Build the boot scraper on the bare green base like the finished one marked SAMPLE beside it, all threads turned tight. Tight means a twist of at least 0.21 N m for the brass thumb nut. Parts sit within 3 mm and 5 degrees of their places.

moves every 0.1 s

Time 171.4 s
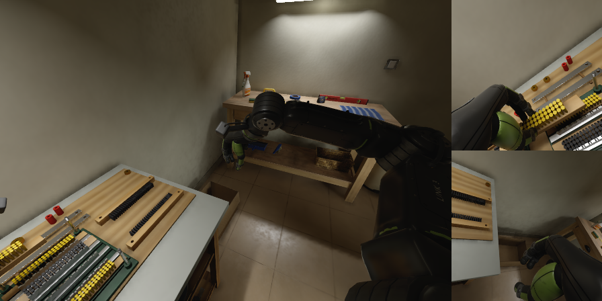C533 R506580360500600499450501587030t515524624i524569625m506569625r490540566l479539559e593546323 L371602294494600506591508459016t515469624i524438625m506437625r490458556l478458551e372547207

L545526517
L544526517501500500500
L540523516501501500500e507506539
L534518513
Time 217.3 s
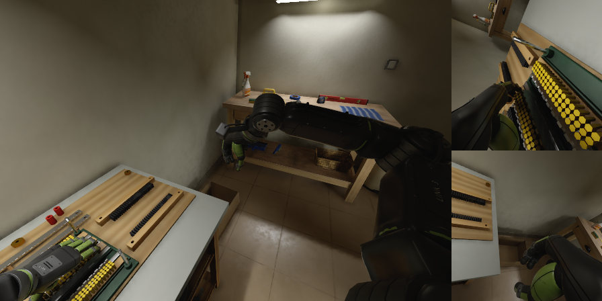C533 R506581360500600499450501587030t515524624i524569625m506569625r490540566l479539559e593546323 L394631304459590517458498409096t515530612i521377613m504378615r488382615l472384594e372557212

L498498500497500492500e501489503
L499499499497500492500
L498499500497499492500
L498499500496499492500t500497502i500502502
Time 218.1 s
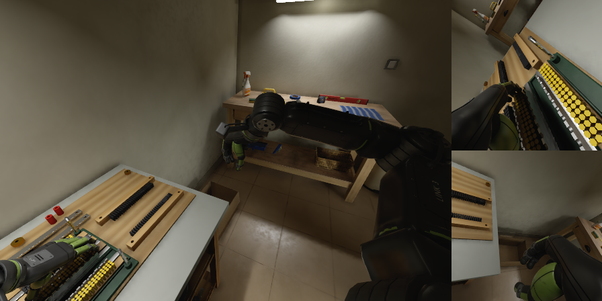C533 R506581360500600499450501587030t515524624i524569625m506569625r490540566l479539559e593546323 L394631304476597509459498409096t515528614i521377613m504377615r488382615l472386595e372551214

Lt499495503i500508504
Lt499494503m501507502
Lt499493504i500508504
L499499499
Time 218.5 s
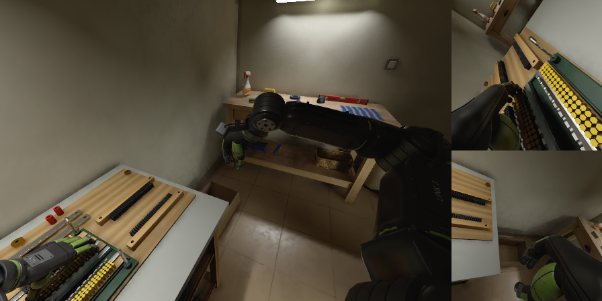C533 R506581360500600499450501587030t515524624i524569625m506569625r490540566l479539559e593546323 L394631304476597509459498409096t516528615i522378614m504378616r488384616l472387596e372551214

L498498500501500500500t498493503
L496497501t497494502m500506502
L496496501t497495501
L496497501t497497501i500507503
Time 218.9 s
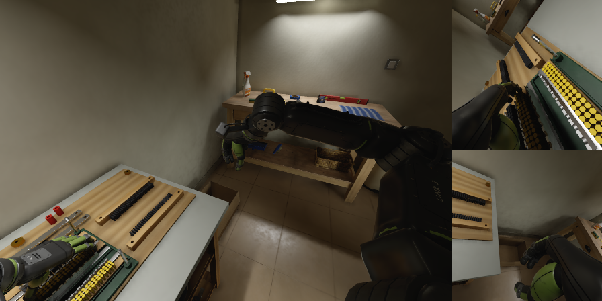C533 R506581360500600499450501587030t515524624i524569625m506569625r490540566l479539559e593546323 L392630305476597509459499409096t517527614i522377614m504378616r488384616l472387596e372551214

L496497502
L496497502
L496498502i499508504
L497498502
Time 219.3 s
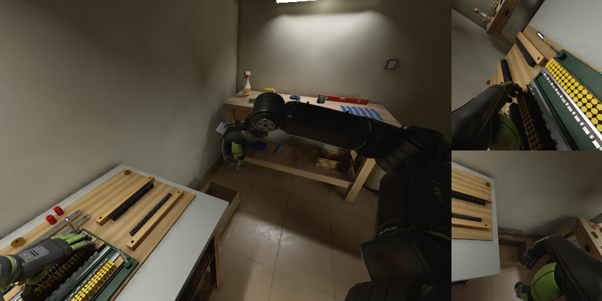C533 R506581360500600499450501587030t515524624i524569625m506569625r490540566l479539559e593546323 L390629306476597509459499409096t517527615i522377613m504379616r488384616l472387596e372550214

L498498502
L499499503
hold
L502501501t496497501i499509504m502504501
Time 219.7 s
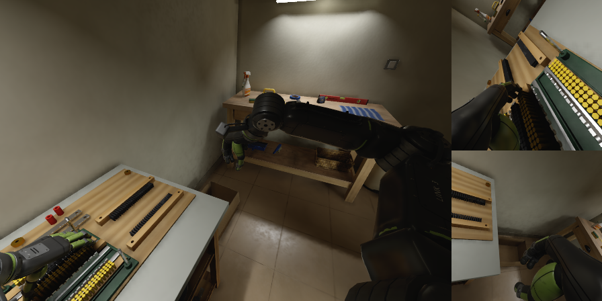C533 R506581360500600499450501587030t515524624i524569625m506569625r490540566l479539559e593546323 L390629307476597510459499409096t517527615i522378613m503380617r488384616l472387596e372550215

L503501500
L503501499
L502502499
Lm503504502
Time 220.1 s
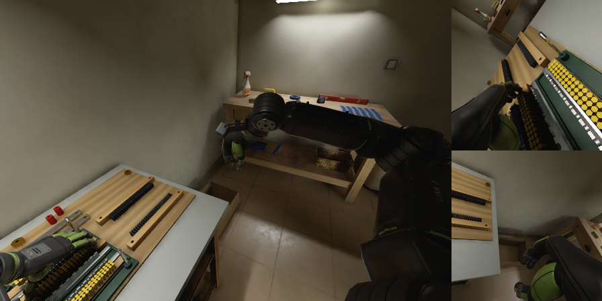C533 R506581360500600499450501587030t515524624i524569625m506569625r490540566l479539559e593546323 L390629307476597510459499409096t516526615i523378613m503380617r488384616l472387596e372550215

Li498510505
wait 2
Lt498499501i499505503m502502501
Lt501500500i500500499m500500499
Lt500502498i500498498m500498498r500498498l500498498
L501501499t498505496i500496496m500496496r500495497l500496496
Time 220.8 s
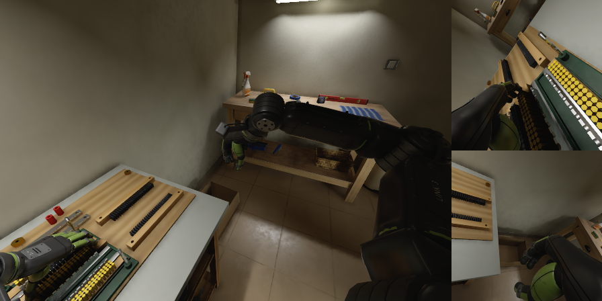C533 R506581360500600499450501587030t515524624i524569625m506569625r490540566l479539559e593546323 L391629307476597510459499409096t518527614i523376612m503379616r488383616l472387595e372550216

L501497499t498507494i499494494m500493494r500492494l499491492
L501492498t500506494i499496496m501494495r500492494l498490491
L500489498499500497500t500503497i499499500r500493494
L499487499497500493500r500495496
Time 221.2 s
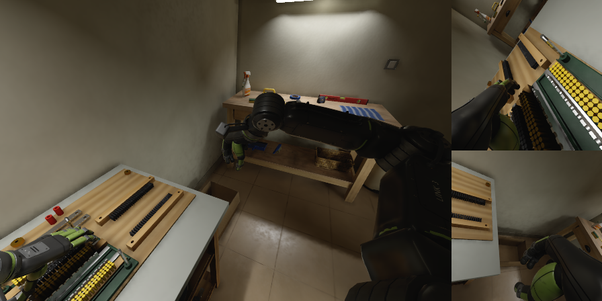C533 R506581360500600499450501587030t515524624i524569625m506569625r490540566l479539559e593546323 L391627307478597509459499409096t515535608i522371608m504372610r488374609l470377586e372549214

L498485500495500489500
L498484501495500487500l500500499
L499486501496500489500
L499489499497500492500
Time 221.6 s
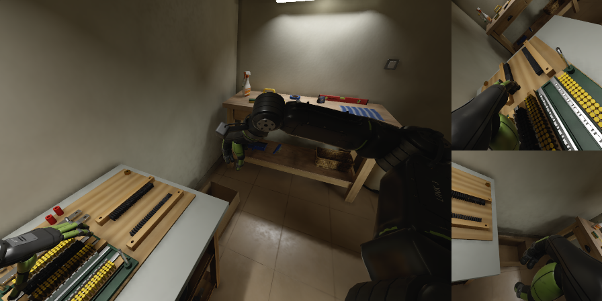C533 R506581360500600499450501587030t515524624i524569625m506569625r490540566l479539559e593546323 L391621307495600502459500409096t515535608i522372609m504372610r488371606l470378587e372549214

L500493499498500495500
Ll499498498
hold
hold
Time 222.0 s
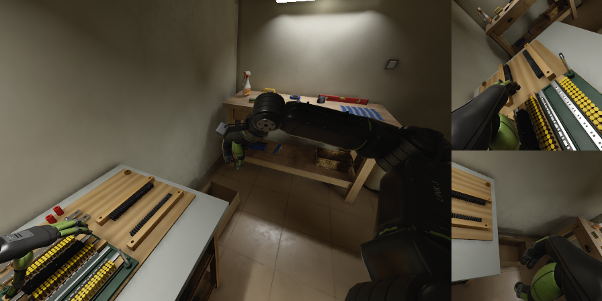C533 R506581360500600499450501587030t515524624i524569625m506569625r490540566l479539559e593546323 L391619307499600500458500409096t515535608i522372609m504372610r488371606l470377586e372550214

Lt500499501i500501501m500500501l500499499
Lt500495505i500506506m501503504r500509504l500501501
Lt501489510i501513511m501510509r499545509l501518514
Lt499483512i502519512m502515511r501579486l506559517
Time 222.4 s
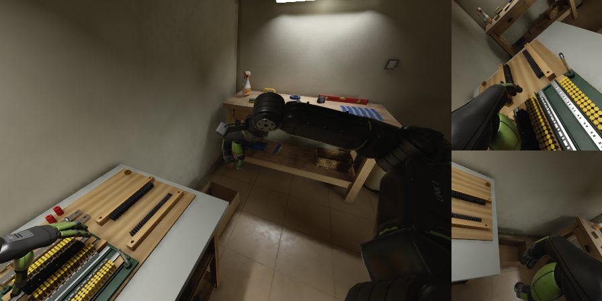C533 R506581360500600499450501587030t515524624i524569625m506569625r490540566l479539559e593546323 L391620307499600500458500409096t515527615i522380617m505378616r487401615l470388596e372550214

Lt500483510i502513508m502517511r502573463l509579489
Lt501488506i501510505m501513507r502541456l507561459
Lt501494502
Lr501502488l501503479
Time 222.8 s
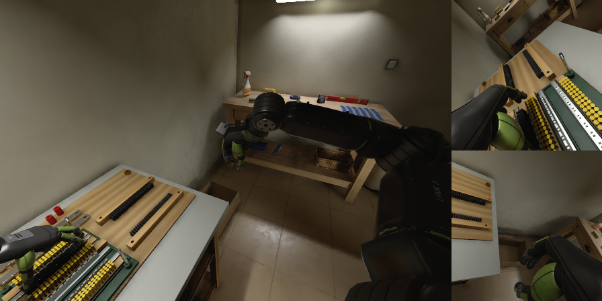C533 R506581360500600499450501587030t515524624i524569625m506569625r490540566l479539559e593546323 L391620307499600500458500409096t516513623i524394624m506393625r490460571l478461563e372550214

hold
L500499499500495500500t499486502i500511501m500512500r500500497l500500498e501493502
L501500498500486500500t499484502i500512501e501488499
L501500498500479500500i500511500m500512500
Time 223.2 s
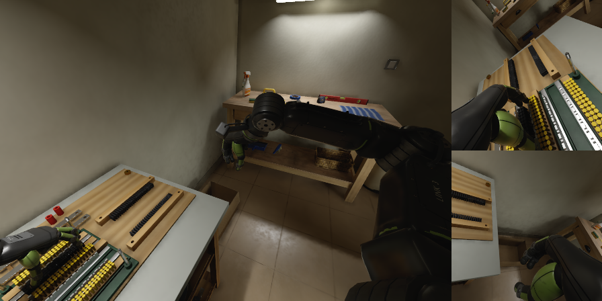C533 R506581360500600499450501587030t515524624i524569625m506569625r490540566l479539559e593546323 L391620307499600500472500404081t515501624i523406626m506404625r490460567l478461560e372547214

L502501498500475500500i500509499m500512500e501493500
L503502498499473500500t500492500i500510500m500512500e499505498
L502501498499470500500t500500498i500512500m500512500
L500501499500467500500t500500498i500512500m500512500
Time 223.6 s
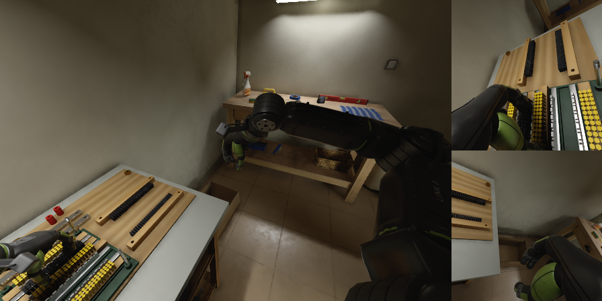C533 R506581360500600499450501587030t515524624i524569625m506569625r490540566l479539559e593546323 L391621307499600499514499401060t515494625i523419626m506418625r490460567l478461560e372547214

L500501500500467500500t500493499i500512500m500512500
L500501499500467500500t500489500i500505500m500507500
L501501499500467500500t500489500i500505500m500505500
L502501499500467500500t500489500m500503500
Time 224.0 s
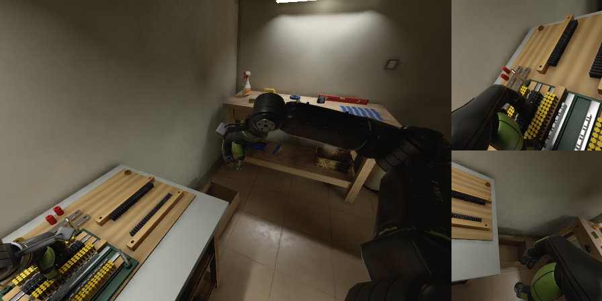C533 R506581360500600499450501587030t515524624i524569625m506569625r490540566l479539559e593546323 L391622307500600499561499420040t515483625i523428626m506428625r490460567l478461560e373549220

L501501499500467500500t500497499i500504499m500503499r500500499
L501501498500468500500t501486497i499509498m500509498r500500497l501499498
L500501498500473500500t500496500i500502500m500502500r500500499l501500500e507499523
L500501498500480500500t501487498i500505499m500505499r500499498l501499498
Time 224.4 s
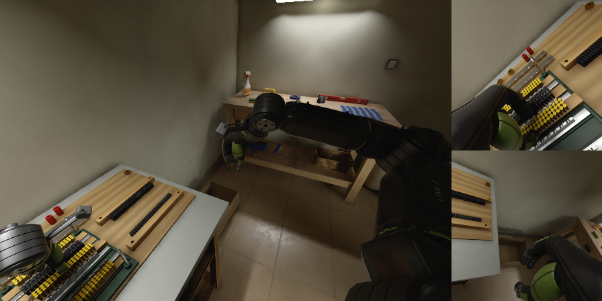C533 R506581360500600499450501587030t515524624i524569625m506569625r490540566l479539559e593546323 L391622306500600500589500454024t515473623i523434625m506434624r490460565l479461559e376550231

L500499499500490500500t500503501i501495501m500495501r500500501l500500501
hold
L500499498
hold
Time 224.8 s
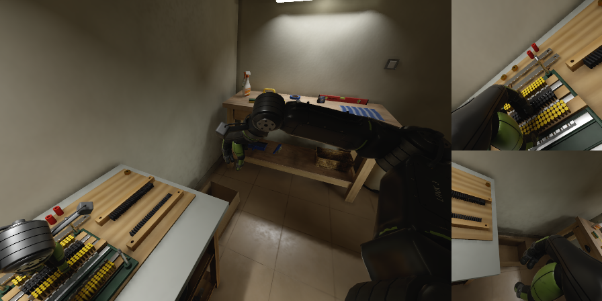C533 R506581360500600499450501587030t515524624i524569625m506569625r490540566l479539559e593546323 L392622306501600500591499459030t515475624i524430625m506430625r490460566l479461559e377550233

L500502499
L500509500
L500514501500500501500
L499510500
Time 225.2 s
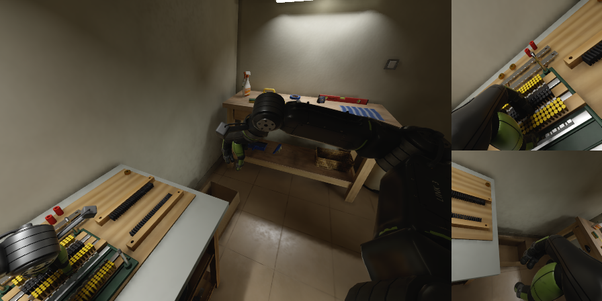C533 R506581360500600499450501587030t515524624i524569625m506569625r490540566l479539559e593546323 L391626307500600499591500458031t515476624i524430625m506430625r490460566l479461560e377552234

hold
L500499499
hold
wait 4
Lt500496500i500505500m500504500
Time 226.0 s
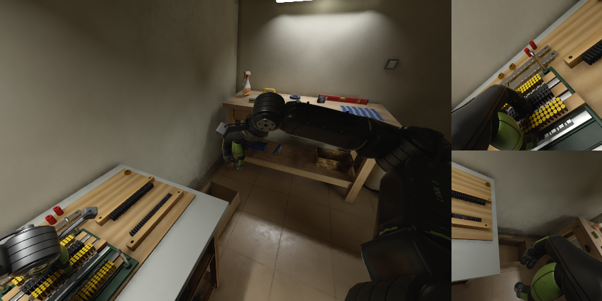C533 R506581360500600499450501587030t515524624i524569625m506569625r490540566l479539559e593546323 L391627307500600499591500459031t515476624i524430625m506430625r490460566l479461560e377553234

hold
Lt500496500i500505500m500504500
Lt500497500i500505500m500504500
Lt500497500i500505500m500504500
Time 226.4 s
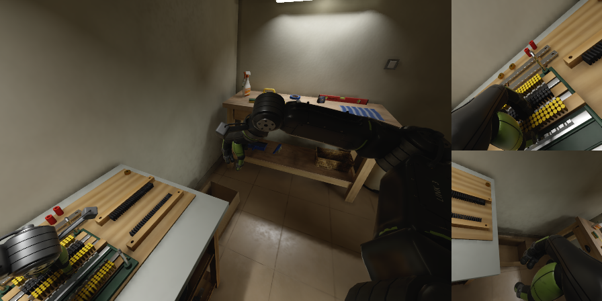C533 R506581360500600499450501587030t515524624i524569625m506569625r490540566l479539559e593546323 L391627307500600499591500459020t515471624i524437625m506436625r490460566l479461560e377553234

Lt500497500i500505500m500504500
Lt500502500i499500500m500504500
L500499499m500502500
Lt500494499i499504499m500501499
